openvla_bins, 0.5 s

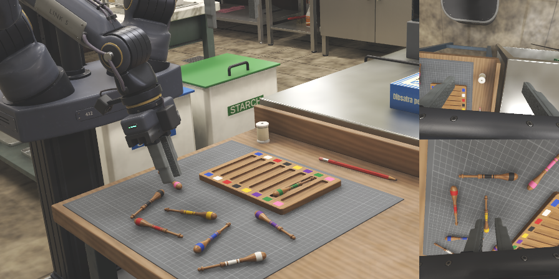R -67 58 1114, 32 92 23, 40 -35 85, 18. L 52 -267 1414, 8 93 35, 77 -29 57, 110. Camera 1318, -8 -93 -35

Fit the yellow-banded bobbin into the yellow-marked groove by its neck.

123 131 129 130 140 133 41 128 128 128 128 128 128 255
